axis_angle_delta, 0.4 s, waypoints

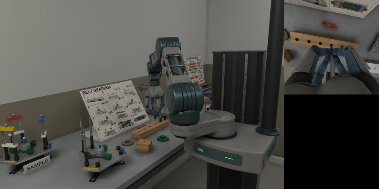R -81 -426 112, -1 0 -100, -83 56 0, 6, tips 0 -12 156, 13 0 156, 0 12 157, -12 0 156. Base. Camera 901 335 492, -74 -64 -22, -65 76 -4

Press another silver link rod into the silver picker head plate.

position: 4.4 1.0 4.9; rotation: 0.27 -0.15 0.95 1.2; gripper: 0.0; thumb: 0.0 2.6 -1.8; index: -3.9 0.0 -3.2; middle: 0.0 -4.1 -3.5; ring: 4.0 0.0 -3.4
base: 0.0 0.0 0.0
